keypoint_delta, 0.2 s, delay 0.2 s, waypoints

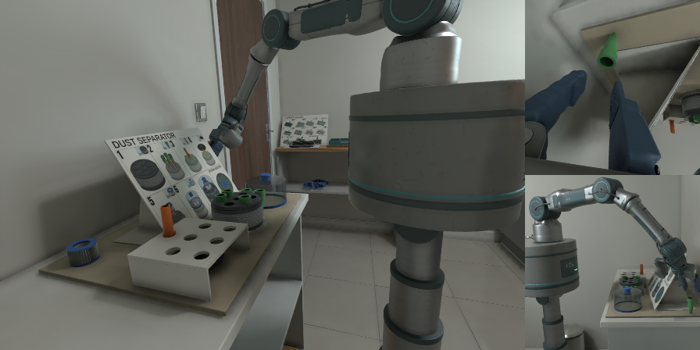R -235 185 1029, -49 77 -42, 64 -1 -76, 41. Base. Camera 1177, -1 23 97, 100 6 0

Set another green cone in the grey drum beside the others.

R499526500 B500500500
